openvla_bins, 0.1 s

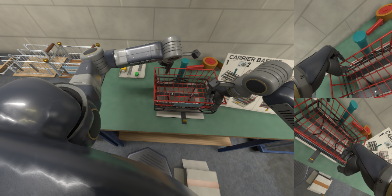R 288 29 497, 1 74 67, 6 -67 74, 30, tips 15 24 124, 21 70 125, 4 69 125, -13 70 122, -27 72 109. L 111 -161 618, 1 51 86, -5 86 -51, 9, tips 15 -30 124, 16 -64 126, 7 -44 74, -10 -40 66, -22 -39 60. Base. Head 28 58. Camera 618, 0 -53 -85

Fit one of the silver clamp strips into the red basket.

128 127 128 128 128 128 80 128 128 128 128 128 128 128 128 128 128 128 128 128 128 128 128 128 127 128 128 128 24 128 128 128 128 128 128 128 128 128 128 128 128 128 128 128 128 128 128 128 128
